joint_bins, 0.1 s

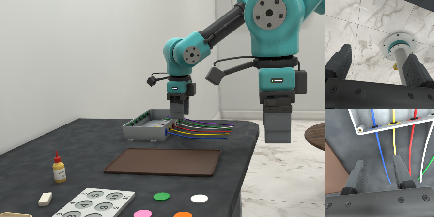R joints -16 67 60 -25 57 36, 803 -62 85, 6 -1 -100, -11 -99 1, 47. L joints 10 26 114 -31 41 14, 541 409 170, 0 0 -100, 0 -100 0, 94. Camera 573 1047 350, 24 -95 -21, -97 -23 -8

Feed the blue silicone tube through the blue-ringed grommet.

126 121 136 131 131 129 190 128 128 128 128 128 128 255
